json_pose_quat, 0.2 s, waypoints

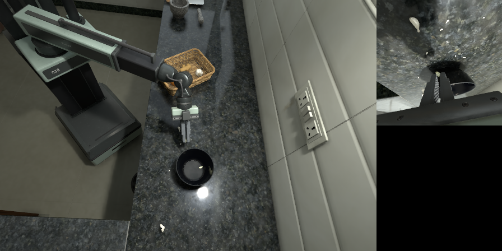R 808 183 915, 58 -39 -71, 56 83 0, 7. Camera 1015 -103 1716, -28 38 -88, 68 73 10
{"arm": {"position": [0.808, 0.183, 0.915], "rotation": [0.364, 0.271, 0.884, -0.111], "gripper": 0.007}}

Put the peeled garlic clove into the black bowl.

{"arm": {"position": [0.826, 0.174, 0.928], "rotation": [0.401, 0.221, 0.883, -0.098], "gripper": 0.008}}
